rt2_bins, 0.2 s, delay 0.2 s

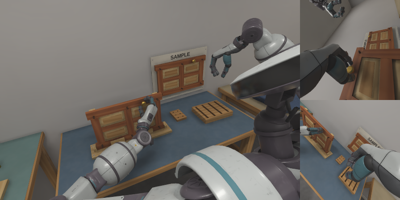R 625 -283 1236, 0 0 -100, 95 31 0, 20, tips 21 38 154, 34 78 155, 9 78 155. L 780 121 1077, 100 0 -1, -1 77 -64, 36, tips 21 -30 154, 33 -86 155, 9 -87 155. Base. Camera -65 370 1610, 82 -28 -50, -37 -93 -9

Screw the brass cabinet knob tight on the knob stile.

0 128 128 128 128 128 128 212 128 128 128 128 128 128 128 128 128 128 128 128 44 128 128 178 128 128 128 128 128 128 128 128 128 128 128 128
